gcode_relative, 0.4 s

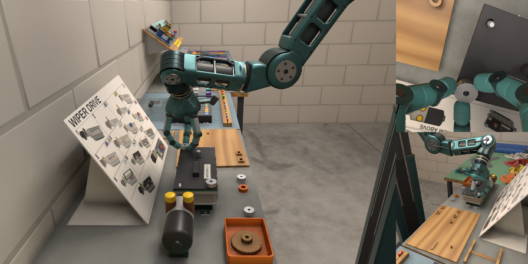R 475 156 955, 0 0 -100, -16 99 0, 22, tips 0 -16 152, 20 12 152, -16 9 151. Base. Camera 124 873 1329, 36 -85 -39, -92 -39 -2

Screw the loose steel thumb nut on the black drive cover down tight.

G91 G1 X0.0 Y0.0 Z0.0 A0.0 B0.0 C0.0 S35.4
M100 (thumb) 0.0 -11.8 0.5
M100 (index) 6.2 4.2 -0.2
M100 (middle) -8.1 4.8 0.9
